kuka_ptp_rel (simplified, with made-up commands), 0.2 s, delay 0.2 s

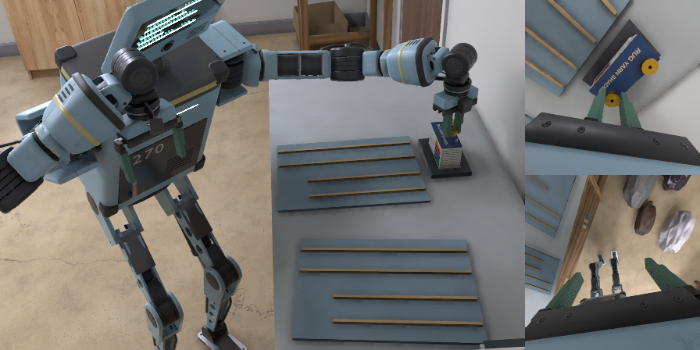R joints 141 37 -70 106 -60 115 -101, 398 -167 363, 0 0 -100, 0 -100 0, 110. L joints 100 59 -47 48 64 -104 152, 535 638 118, 0 0 -100, 19 98 0, 24. Torso joints 394. Base. Camera 1382 -614 1088, -65 47 -59, 63 77 -9

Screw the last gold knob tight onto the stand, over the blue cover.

L: GRIP(15.5)
